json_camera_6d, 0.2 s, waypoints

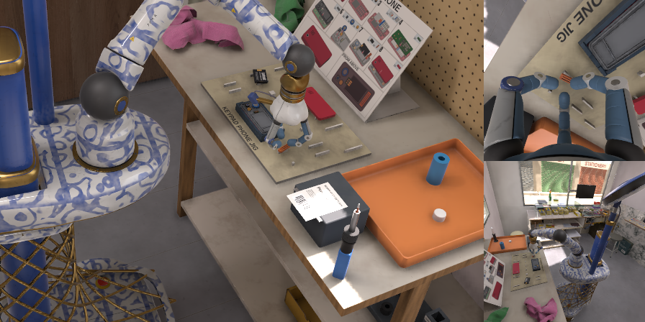R 101 -44 1987, -10 73 68, 70 -43 57, 20, tips 0 -19 133, 16 9 133, -15 9 133. Base. Camera 1351, 10 -73 -68
{"arm": {"position": [0.101, -0.044, 1.987], "rotation": [-0.705, -0.536, 0.465, 0.701, -0.429, 0.569], "gripper": 0.020, "thumb": [0.000, -0.019, 0.133], "index": [0.016, 0.009, 0.133], "middle": [-0.015, 0.009, 0.133]}, "base": [0.000, 0.000, 0.000]}

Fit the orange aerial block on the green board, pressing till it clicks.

{"arm": {"position": [0.100, -0.037, 1.995], "rotation": [-0.700, -0.539, 0.469, 0.707, -0.428, 0.563], "gripper": 0.021, "thumb": [0.000, -0.019, 0.133], "index": [0.016, 0.009, 0.133], "middle": [-0.015, 0.009, 0.133]}, "base": [0.000, 0.000, 0.000]}
